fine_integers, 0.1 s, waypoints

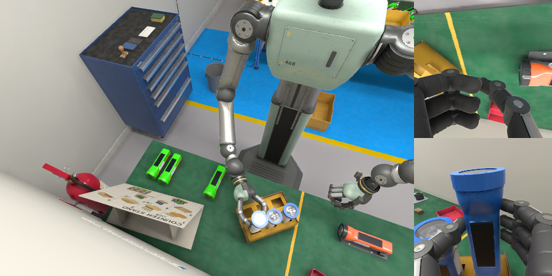R 587 28 982, 71 70 -4, 70 -71 0, 39, tips 0 -29 145, 23 29 147, 0 28 147, -23 28 147. L 381 303 945, 25 -21 -94, 12 98 -19, 0, tips 0 1 145, 23 -11 109, 0 -11 108, -23 -10 108. Base. Camera 808 4 1872, -45 -30 -84, -45 89 -8
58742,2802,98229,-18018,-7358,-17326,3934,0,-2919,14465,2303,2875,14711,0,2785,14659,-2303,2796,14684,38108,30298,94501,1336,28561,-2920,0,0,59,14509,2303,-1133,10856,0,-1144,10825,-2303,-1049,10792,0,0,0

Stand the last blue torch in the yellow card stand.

58781,2793,94691,-18221,-7320,-17428,2515,0,-784,13792,2303,1448,14391,0,1451,14351,-2303,1450,14369,38118,30285,94500,1337,28563,-2920,25,0,12,14553,2303,-1139,10808,0,-1144,10824,-2303,-1064,10808,37,54,-4
